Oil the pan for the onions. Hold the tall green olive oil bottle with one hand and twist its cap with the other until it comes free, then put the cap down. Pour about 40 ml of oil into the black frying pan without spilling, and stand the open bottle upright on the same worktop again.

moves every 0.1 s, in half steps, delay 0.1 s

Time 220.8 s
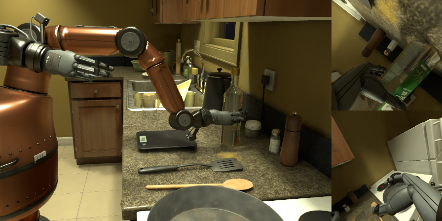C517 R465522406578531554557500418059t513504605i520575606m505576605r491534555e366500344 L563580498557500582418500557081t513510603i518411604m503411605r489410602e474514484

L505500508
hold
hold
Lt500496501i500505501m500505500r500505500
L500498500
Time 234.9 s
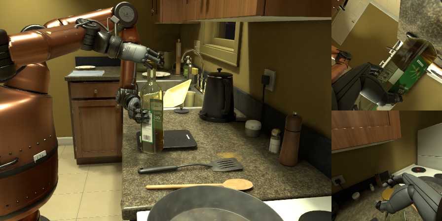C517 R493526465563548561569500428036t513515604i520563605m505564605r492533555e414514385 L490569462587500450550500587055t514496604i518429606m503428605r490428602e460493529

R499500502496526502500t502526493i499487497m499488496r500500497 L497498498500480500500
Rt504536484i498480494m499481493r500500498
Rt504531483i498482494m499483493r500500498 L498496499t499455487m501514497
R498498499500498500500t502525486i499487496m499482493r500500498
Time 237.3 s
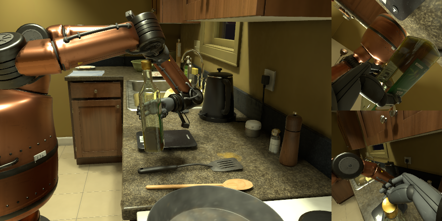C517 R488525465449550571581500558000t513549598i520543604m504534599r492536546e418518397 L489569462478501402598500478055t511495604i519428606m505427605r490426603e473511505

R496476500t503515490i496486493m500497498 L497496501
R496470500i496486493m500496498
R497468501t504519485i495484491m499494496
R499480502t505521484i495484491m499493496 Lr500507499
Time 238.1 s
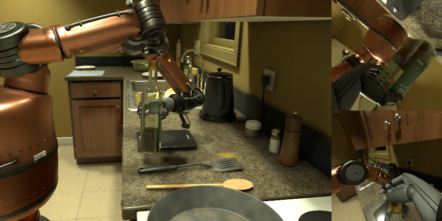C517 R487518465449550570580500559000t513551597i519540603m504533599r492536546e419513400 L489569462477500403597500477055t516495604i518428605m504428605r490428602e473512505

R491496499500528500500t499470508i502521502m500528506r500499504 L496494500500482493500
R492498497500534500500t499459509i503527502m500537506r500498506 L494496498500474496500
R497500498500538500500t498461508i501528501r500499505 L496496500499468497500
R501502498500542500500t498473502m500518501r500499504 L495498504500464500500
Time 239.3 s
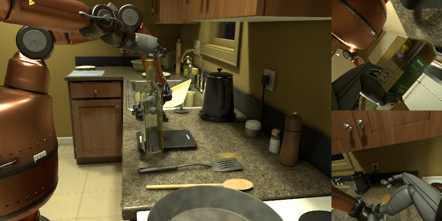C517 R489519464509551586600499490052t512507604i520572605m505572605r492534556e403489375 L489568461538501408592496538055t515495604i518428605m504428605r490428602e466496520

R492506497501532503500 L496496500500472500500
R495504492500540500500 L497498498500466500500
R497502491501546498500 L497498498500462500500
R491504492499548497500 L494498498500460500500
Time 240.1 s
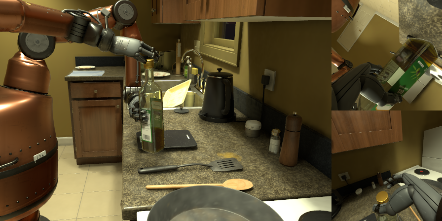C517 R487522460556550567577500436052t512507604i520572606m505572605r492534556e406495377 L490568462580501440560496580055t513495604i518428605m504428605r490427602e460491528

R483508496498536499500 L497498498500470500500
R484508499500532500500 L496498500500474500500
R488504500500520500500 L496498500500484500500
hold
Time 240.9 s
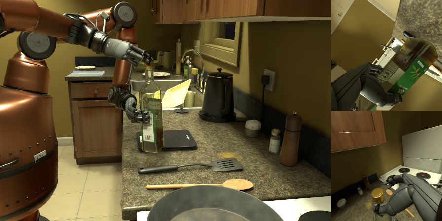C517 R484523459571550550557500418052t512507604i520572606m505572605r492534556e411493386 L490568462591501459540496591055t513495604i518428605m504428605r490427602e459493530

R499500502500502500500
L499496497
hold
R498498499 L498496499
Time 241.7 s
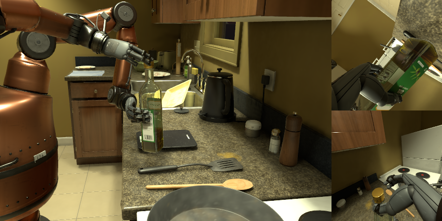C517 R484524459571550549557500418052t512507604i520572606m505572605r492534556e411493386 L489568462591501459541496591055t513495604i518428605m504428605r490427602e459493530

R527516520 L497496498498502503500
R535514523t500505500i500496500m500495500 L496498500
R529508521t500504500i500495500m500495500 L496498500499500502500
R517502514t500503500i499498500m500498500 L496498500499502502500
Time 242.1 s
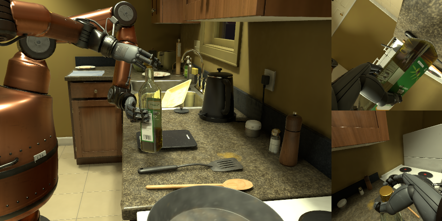C517 R491527463571550549557500418043t512512604i520568606m505567605r492534556e414496391 L489568461591502459541498591055t513495604i518428605m504428605r490427602e459493530

R507500507t501517497i499491499m500492498r500500498 L497496498
Rt503532490i498484496m500485495r500500497
Rt505540483i498478494m499479493 Lt497455487m500514498r501507500
Rt504529485i499483494m499484494r500500498
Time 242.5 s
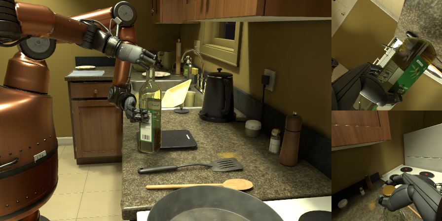C517 R493527464571550549557500418010t514532600i519554603m505556603r492534553e415497393 L489568461591502458542499591055t514495604i518428605m504428605r490428602e459493530

Rt501519491i499490497m500488496r500500498
R500496500500496500500t499515493i500494499m500490497r500501498
R497496501500484500500t500519490i499493499m500489496 L499498502500512500500
R496498500500472500500m500491496r500501498 L499498502500524500500
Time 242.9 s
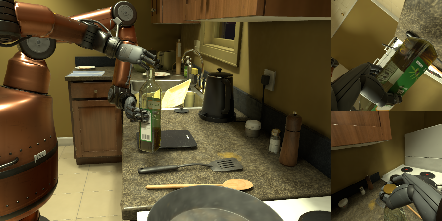C517 R493527464570550551559500419003t516535601i519550602m505551603r492536549e415497393 L489568461590502457543499590055t513495604i518428605m503428605r490427602e459493530

R496498500502462501500t499515493i499494499m500494498 L501500503503532499500
R494498501502456501500t498514493m500495498r500500498 L502498501503538499500
R494498501500450500500 L503498502501542498500
R494500501499446502500 L503498502501544498500
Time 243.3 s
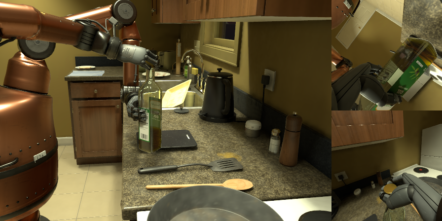C517 R491527465553550569579500439003t516535601i519550603m505550603r492537548e411497383 L488568461576503436564499576055t513495604i518428605m503428605r490427602e460491528

R494500498501444503500t498517492i499493498m499494497 L503498502501546498500
R494500498502442501500t499520489i499491496m499492496 L502498501501548498500
R494500498502448501500t500523487i499489496m499490495 L502498501501542498500
R494498498502458501500t500525485i499489495 L503496499501534498500
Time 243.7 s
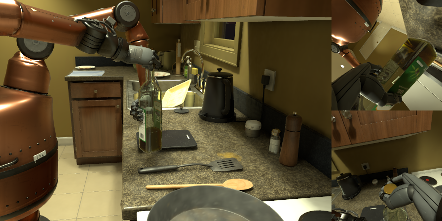C517 R489528466521551584597500476001t516535600i519549603m505549603r492537547e406495376 L488568461550502414587499550055t513495604i518428605m503428605r490427602e463493524

R497494498501464498500t500528483i498487495m500486493e489386572 L502496501501530498500
R500490496502462497500t500527484 L500496500501534498500
R498488496501452498500m498489495 L502498501501540498500
R494492498500446500500m497491496 L504498498501544498500
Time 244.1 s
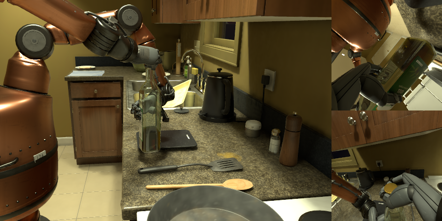C517 R488527466496550587600499505000t517537600i518548602m508546602r492537547e404475388 L488568461527503404596499527055t513495604i518428605m503428605r490428602e466496519

R494500498499444502500 L505498496501544498500
R494502498499446502500 L502496497501542498500
R493502500499450502500 L501496498499540497500
R493502500499454502500 L501498498498538499500
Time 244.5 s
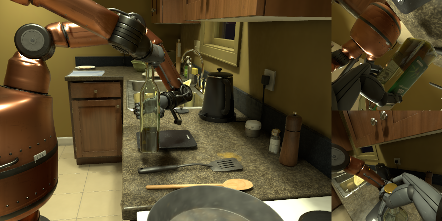C517 R486527465463550578590499543000t517537600i517548602m506546602r492537546e410478400 L488568460494503400600499494055t513495604i518428605m503428605r490428602e470503511

R496504500499460502500 L501498498498534499500
R496502500499470502500t498526484i500486495 L501498498499524497500
R494496501499484502500 L499496497499512497500
R496486502
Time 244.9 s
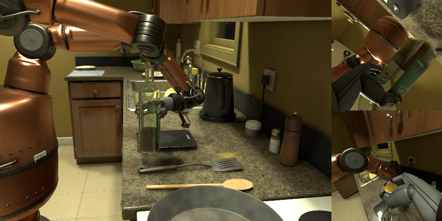C517 R485527464444551566576500565000t517537600i520547603m506546602r492537546e417491408 L488568461473502404596499473055t513495604i518428605m503428605r490428602e473510504

R497476501t496521489i497493498m498493497
R498468499t495515493i497496499m498495498
R500462500
R499466502i498492497
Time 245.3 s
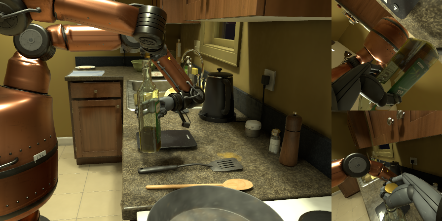C517 R485521464444551565576500565000t516538600i520548603m505547603r492536546e418491409 L488568460472502404596498472055t511495604i518428605m504427606r490427602e473510503

R497480501 L499498502t501456487
R497494501t496516492m500493497
hold
Rt497518490i498492497m500493496
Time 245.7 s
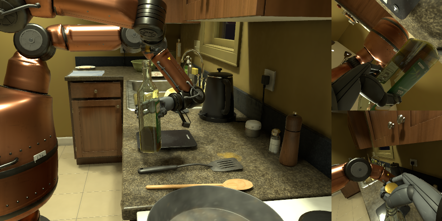C517 R485518464444551565576500565000t515538600i520548603m505547603r492537546e417490410 L488568461473502404596498473055t511495604i518428605m504427606r490427602e473510504

Rt497519490i498491497
Rt497519489e501498510 Lt502456488r500507500
Rt497520489i498490496
R498498499t498520488m499493497e500494512
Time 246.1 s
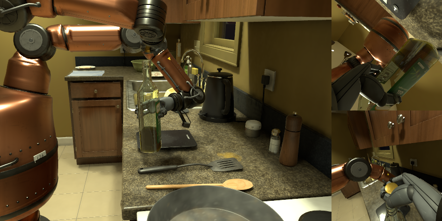C517 R485518464444550565576501565000t515538600i519548603m505546602r492536546e417490411 L488568461473502404596498473055t511495604i518428605m504427606r490427602e473510504

R502496494501506498500t498521488i498489496e497484505
R508494488501512498500t498522487i499489496m500492497e491476496
R515490476500522500500i499488495
R522492469500530500500t498522486 L498496499t502455487
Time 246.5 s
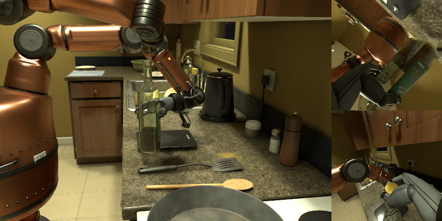C517 R486517462448550569580500560000t515538600i520547603m505544601r492537546e416487412 L488568461473502404596498473055t512495604i518428605m504428606r490427602e473510504

R527504462500536500500t498523485
R527518462500536500500t499524485
R526532460500538500500t499525484i496487495m499491496 L499496502500498500500
R528540461500538500500m499493497 L501496506
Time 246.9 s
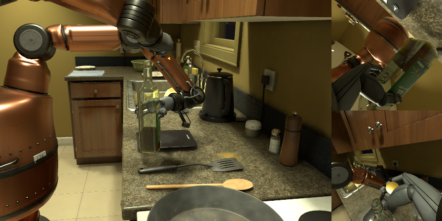C517 R493519455467550580592500538000t515540599i520546602m505543601r492537547e412479407 L488568460473502404596498473055t513495604i518428605m504428606r490427602e473510504

R528540461500538500500i497485494 L501496510500496500500
R527542462500538500500i499482492 L503494514500494500500
R526542464498538499500i499481491 L504492519500492500500
R527542465498536499500 L505492522500490500500
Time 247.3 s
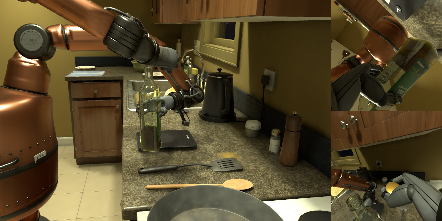C517 R500529447491550586599500511000t515540599i518547603m504541601r492536545e409476402 L488567463476502403597498476055t513495604i518428605m504428606r490427602e472510505

R527542465501536498500i498484493 L506492528500488500500
R527542465501538498500 L508490531500486500500
R524542466500538500500 L509488534500486500500t503455487
R522542469500536500500i498483492m500497499 L508488536500484500500
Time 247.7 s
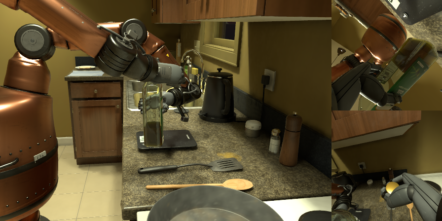C517 R507538439515550586599500483000t514540599i517547603m504540600r492536545e409478397 L491566469486502401599499486055t513495604i518428605m504428606r490427602e471508510

R516542479500534500500e501522472 L508490536500484500500
R507538490500530500500e504512493 L510490533500486500500
R500540496500532500500i496487494m500496498e511494535 L508488531501488498500
R501544498498536499500e516486575 L508490531500486500500
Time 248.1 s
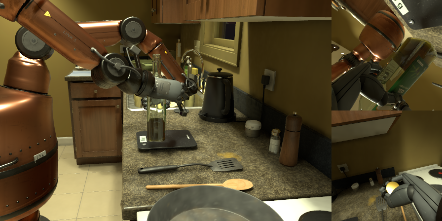C517 R510547435534549580592501460000t514540599i522544602m504541601r492537547e409481393 L493564476496503400600499496055t515495604i518428605m504428606r490428602e469506515

R501544498498538499500e518490595 L507490530500486500500
R499544497498538499500t500524485e517500599 L504492527500490500500
R499544497499538497500 L504492519500492500500t499455487
R501544498499540497500 L503492514500492500500
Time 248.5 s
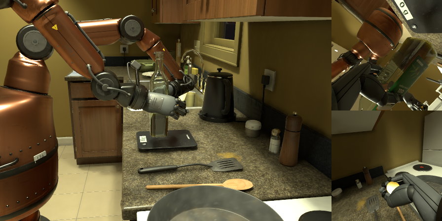C517 R510558435554550567578501437000t514541599i523543602m504541601r492537547e413480410 L495563482505503400600499505055t515495604i518428605m504428606r490428602e467504520

R500544500499540497500 L502494511
R501544503499538497500 L502496508
R501544503499538497500 L500496504500498500500
R501544503501538498500i494488494
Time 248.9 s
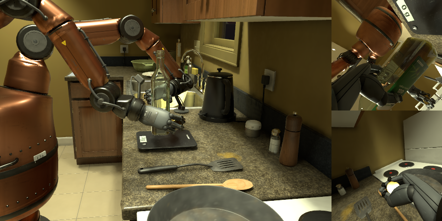C517 R511568434571550550557500418000t514541599i523543602m504541601r492537547e416486428 L496562484508503400600499508055t514495604i518428605m504428606r490428602e467504521

R501544503501538498500
R501544503501538498500t501523485i495486492e497560572
R500550504500534500500i498481491
R500556504500526500500 L500498500
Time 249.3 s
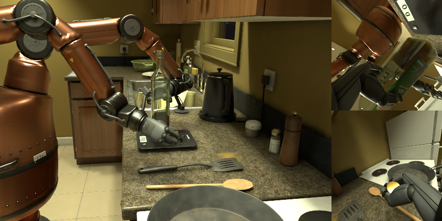C517 R511579434582550529533500406000t514542599i519547603m504541601r492536545e416497444 L496562484509503400600499509055t514495604i518428605m504428606r490428602e467504521

R499562502500518500500
R498568499
R498566499
R500562500
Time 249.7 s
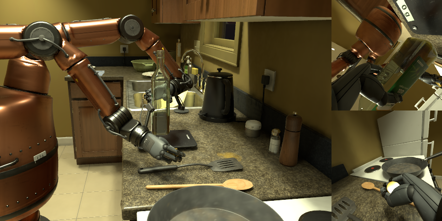C517 R512593434584551520523500403000t514542599i520546603m505541601r492537546e417511447 L496562484509503400600499509055t514495604i518428605m504428606r490428602e467504521

R500552500
R497542501
R497528501
R499518502t501521487
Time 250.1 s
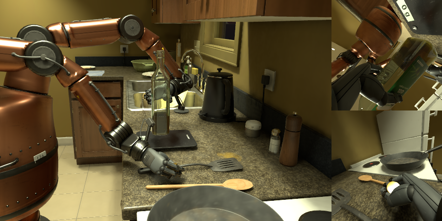C517 R511604434584551519522500403000t514542599i520546603m505541601r492537546e417523445 L496562484509503400600499509055t514495604i518428605m504428606r490428602e467504521

R500508500t500511494i498491496m500498499 Lt498455487m501514497
Rt500499500i500501500m500501500
Rt500498500i500502500m500503500
Rt499497500i500504500m500504500
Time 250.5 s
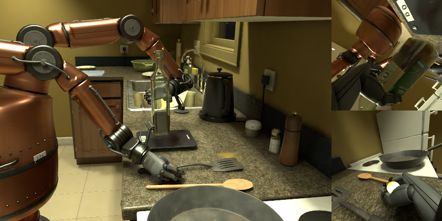C517 R512606434584550519522500403000t515540600i520548604m505542601r492536546e417526445 L496562484509503400600499509055t512495604i518428605m505428605r490427602e467504521

Rt498485503i501512501m500515502r500499502
Rt498473504i501520501m500521503r500499504
Rt498476504i500521501m500518503r500498508
Rt499486502i498510500
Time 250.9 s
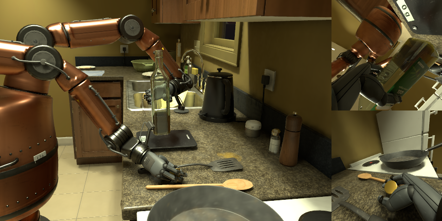C517 R512605434584550519522500403028t513521603i521564605m505559604r492535549e417526445 L496562484509503400600499509055t512495604i518428605m505428605r490427602e467504521

Ri499500500m501504501
Ri499495500r500500502 Lt501455487r500507499
hold
Rm500501500
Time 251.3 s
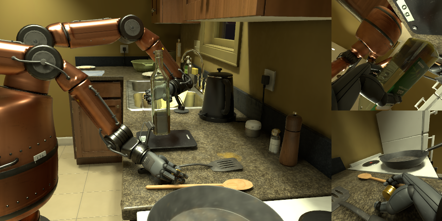C517 R512605434584550519522500403042t513513604i520568605m505566605r492534555e417526445 L496562484509503400600499509055t512495604i518428605m505428605r490427602e467504521

hold
hold
R498494499
R498490499 Lt502455487
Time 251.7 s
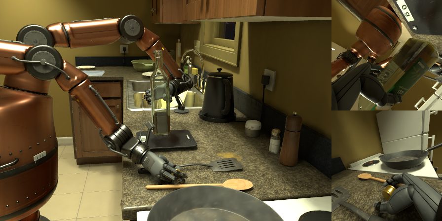C517 R512605434584551519522500403041t513512604i520566605m505567605r492534555e417526445 L496562484509503400600499509055t512495604i518428605m505428605r490427602e467504521

R499482497
R498478496e499478509
R496468495
R495458492
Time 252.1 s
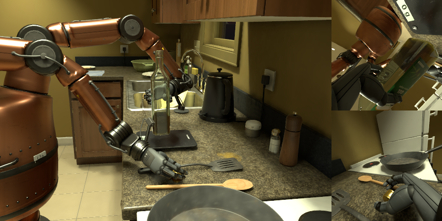C517 R511602433584551520523500403041t513512604i520566605m505567605r492534555e417523446 L496562484509503400600499509055t513495604i518428605m505428605r490427602e467504521

R494448487
R491438480500502500500 L499496497
R488426466 L501496491502498497500
R484418451 L506494483503494495500
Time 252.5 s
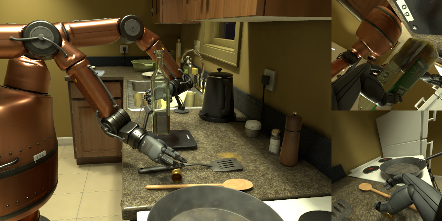C517 R510590430584550519522500402041t513512604i520566605m505567605r492534555e417511447 L496562484509503400600499509055t513495604i518428605m505428605r490427602e467504521

R470426440499498497500 L513490468505486492500
R453438432 L519486453510480488500e493454496
R440452428501498498500 L526484438514476483500e489442491
R430458428502498497500 L528484430516474482500
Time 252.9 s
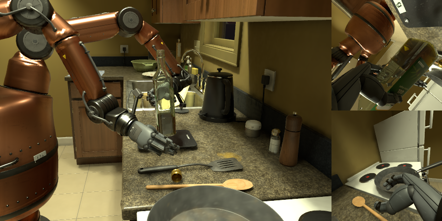C517 R503575417585549520523500403041t513513604i520566605m505567605r492534555e416493442 L500561476521507402598490520055t513495604i518428605m505428605r490427602e466498520

R425462428500496496500 L531482427516472482500
R426464426500496496500e485446450 L531482427516472482500
R428464427502496497500 L531482427515472481500
R427462429502496497500 L532484425516470479500
